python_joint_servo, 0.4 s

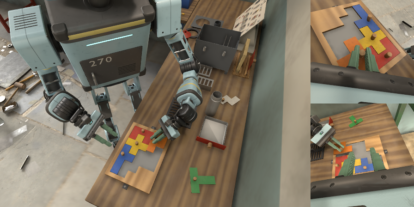R joints 8 10 -10 142 -148 80 -21, 374 -109 215, 57 58 -59, 71 -70 0, 37. L joints 25 29 -31 104 -105 64 -64, 375 78 67, 4 -80 -59, -100 -5 0, 15. Torso joints 470. Base. Camera 771 -81 940, -55 23 -80, 38 92 0
right.servo_j([0.148, 0.172, -0.174, 2.479, -2.575, 1.400, -0.360])
right.gripper.move(0.037)
left.servo_j([0.437, 0.513, -0.537, 1.807, -1.830, 1.119, -1.114])
left.gripper.move(0.015)
torso.move(0.470)
base.move(0.000, 0.000, 0.000)

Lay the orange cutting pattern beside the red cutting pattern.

left.servo_j([0.434, 0.510, -0.541, 1.793, -1.832, 1.111, -1.126])
left.gripper.move(0.000)
